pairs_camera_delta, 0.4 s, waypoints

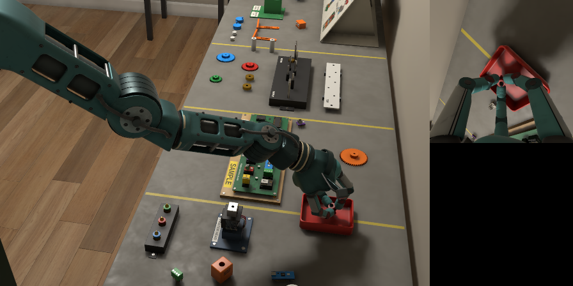R 249 134 1154, 42 67 61, -91 28 31, 9, tips 0 -13 151, 11 6 151, -11 6 151. Base. Camera 839, 0 -80 -61

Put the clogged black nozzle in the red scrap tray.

position x=+0 y=+2 z=+1 rotation rx=+0.1 ry=-0.1 rz=-0.1 grip=+6 thumb thumb_x=+0 thumb_y=+21 thumb_z=-13 index index_x=-28 index_y=-20 index_z=-24 middle middle_x=+25 middle_y=-18 middle_z=-20 | base forward=+0 left=+0 turn_left=+0.0
